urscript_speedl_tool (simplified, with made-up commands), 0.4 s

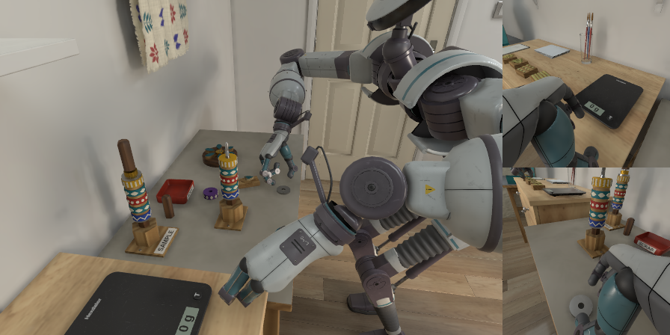R 90 568 885, 25 89 -37, -83 1 -56, 34, tips 23 20 140, 23 96 141, 9 54 93. L -12 422 352, -35 87 35, 69 -1 72, 36, tips 23 -19 141, 23 -97 143, 8 -54 93. Camera 605, -1 50 86, 100 2 0

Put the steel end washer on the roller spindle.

right: speedl(in_tool([0.001, -0.001, 0.015, 0.00, 0.00, 0.00]), a=5)
right: rq_move(180)
right: set_thumb([0.000, 0.000, 0.000])
right: set_index([0.000, 0.000, 0.000])
right: set_middle([0.000, 0.000, 0.000])
left: speedl(in_tool([0.000, 0.000, 0.000, 0.00, 0.00, 0.00]), a=5)
left: rq_move(178)
left: set_thumb([0.000, 0.000, 0.000])
left: set_index([0.000, 0.000, 0.000])
left: set_middle([0.000, 0.000, 0.000])
